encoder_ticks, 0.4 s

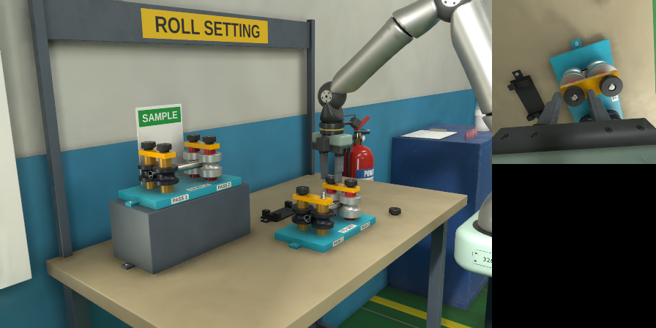R joints 83 18 0 114 0 48 110, 98 -440 983, 0 0 -100, 22 98 0, 42. Torso joints 519. Base. Camera 1135 193 1272, -72 -66 -20, -67 74 -3
2989,2248,2049,3350,2049,2593,3299,42,519,0,0,2048

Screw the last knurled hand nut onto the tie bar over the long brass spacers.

3009,2198,2050,3355,2049,2638,3207,42,519,0,0,2048
